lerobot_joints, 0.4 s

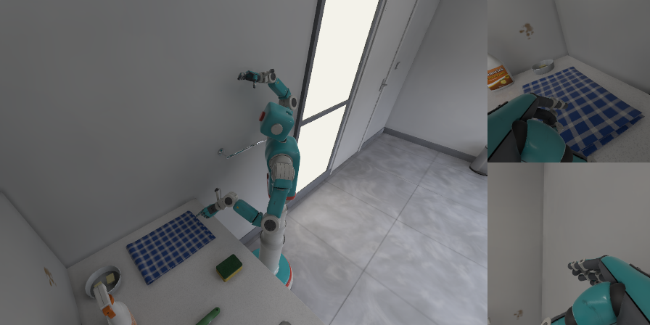R joints 37 130 22 99 -8 38 -145, 200 -132 624, 29 91 -29, 83 -9 55, 63, tips 10 -8 81, 14 69 82, 3 70 83, -8 70 80, -19 69 68. L joints 7 30 -13 118 3 -66 83, 382 173 92, 47 -40 -79, -71 -70 -7, 48, tips 10 9 81, 10 -69 82, 4 -29 49, -7 -26 45, -14 -26 42. Torso joints 423. Camera 188 877 896, 1 -81 -58, -100 -4 3
{"right_j1.pos": 37.2, "right_j2.pos": 130.1, "right_j3.pos": 22.4, "right_j4.pos": 98.9, "right_j5.pos": -8.1, "right_j6.pos": 38.2, "right_j7.pos": -144.5, "right_grip.pos": 100, "right_thumb_x.pos": 9.8, "right_thumb_y.pos": -7.6, "right_thumb_z.pos": 81.3, "right_index_x.pos": 13.9, "right_index_y.pos": 69.4, "right_index_z.pos": 82.1, "right_middle_x.pos": 2.6, "right_middle_y.pos": 69.8, "right_middle_z.pos": 82.7, "right_ring_x.pos": -8.3, "right_ring_y.pos": 70.1, "right_ring_z.pos": 80.3, "right_little_x.pos": -18.6, "right_little_y.pos": 68.7, "right_little_z.pos": 67.6, "left_j1.pos": 7.2, "left_j2.pos": 29.6, "left_j3.pos": -12.8, "left_j4.pos": 118.2, "left_j5.pos": 3.4, "left_j6.pos": -65.7, "left_j7.pos": 83.1, "left_grip.pos": 76, "left_thumb_x.pos": 10.4, "left_thumb_y.pos": 8.5, "left_thumb_z.pos": 81.1, "left_index_x.pos": 10.4, "left_index_y.pos": -69.4, "left_index_z.pos": 81.8, "left_middle_x.pos": 4.1, "left_middle_y.pos": -29.3, "left_middle_z.pos": 49.4, "left_ring_x.pos": -6.8, "left_ring_y.pos": -26.4, "left_ring_z.pos": 44.8, "left_little_x.pos": -14.3, "left_little_y.pos": -25.8, "left_little_z.pos": 42.4, "t1.pos": 423.4}

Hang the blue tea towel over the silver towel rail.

{"right_j1.pos": 37.1, "right_j2.pos": 130.1, "right_j3.pos": 22.4, "right_j4.pos": 98.9, "right_j5.pos": -8.1, "right_j6.pos": 38.1, "right_j7.pos": -144.6, "right_grip.pos": 100, "right_thumb_x.pos": 9.8, "right_thumb_y.pos": -7.6, "right_thumb_z.pos": 81.3, "right_index_x.pos": 13.9, "right_index_y.pos": 69.4, "right_index_z.pos": 82.1, "right_middle_x.pos": 2.6, "right_middle_y.pos": 69.8, "right_middle_z.pos": 82.7, "right_ring_x.pos": -8.3, "right_ring_y.pos": 70.0, "right_ring_z.pos": 80.3, "right_little_x.pos": -18.6, "right_little_y.pos": 68.6, "right_little_z.pos": 67.6, "left_j1.pos": 9.1, "left_j2.pos": 28.0, "left_j3.pos": -14.4, "left_j4.pos": 109.2, "left_j5.pos": 2.1, "left_j6.pos": -58.7, "left_j7.pos": 83.2, "left_grip.pos": 75, "left_thumb_x.pos": 10.4, "left_thumb_y.pos": 8.1, "left_thumb_z.pos": 81.4, "left_index_x.pos": 10.3, "left_index_y.pos": -69.7, "left_index_z.pos": 81.7, "left_middle_x.pos": 4.1, "left_middle_y.pos": -29.1, "left_middle_z.pos": 49.0, "left_ring_x.pos": -6.7, "left_ring_y.pos": -26.4, "left_ring_z.pos": 43.4, "left_little_x.pos": -14.3, "left_little_y.pos": -25.9, "left_little_z.pos": 41.0, "t1.pos": 423.4}
